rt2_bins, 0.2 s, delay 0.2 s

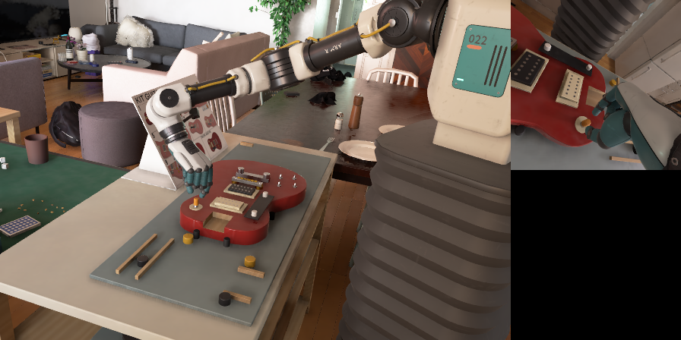R 245 -539 98, 0 0 -100, -21 98 0, 11, tips 15 29 124, 15 65 125, 7 43 70, -10 40 62, -22 40 56. Base. Camera 885 242 604, -68 -62 -40, -70 71 9

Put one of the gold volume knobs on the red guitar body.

0 128 128 128 128 128 128 224 128 128 128 128 128 128 128 128 129 128 128 130 129 128 129 128 128 128
